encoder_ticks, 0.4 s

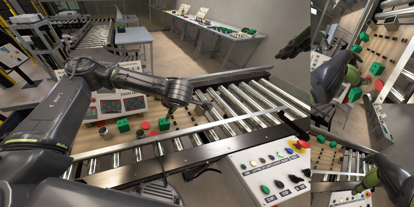R joints 139 63 -91 108 -82 98 -135, 403 -299 435, 0 1 -100, 100 0 0, 96, tips 15 -12 123, 21 106 124, 4 106 125, -13 107 122, -28 104 102. L joints 96 14 -92 114 63 -101 91, 420 -2 167, -6 20 -98, -100 3 6, 37, tips 15 -11 124, 15 -82 125, 6 -44 74, -10 -40 66, -22 -39 60. Torso joints 463. Base. Head 10 47. Camera 103 2 558, 67 13 -73, 17 -98 -1
3628,2769,1018,3276,1115,3162,513,96,15,-12,123,21,106,124,4,106,125,-13,107,122,-28,104,102,3143,2211,1002,3343,2763,901,3088,37,15,-11,124,15,-82,125,6,-44,74,-10,-40,66,-22,-39,60,463,0,0,2048,2162,2582

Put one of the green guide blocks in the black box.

3625,2778,1016,3272,1112,3159,500,96,15,-12,123,21,106,124,4,106,125,-13,107,122,-28,104,102,3142,2200,1001,3331,2763,901,3086,37,15,-11,124,15,-82,125,6,-44,74,-10,-40,66,-21,-39,60,463,0,1,2049,2162,2582
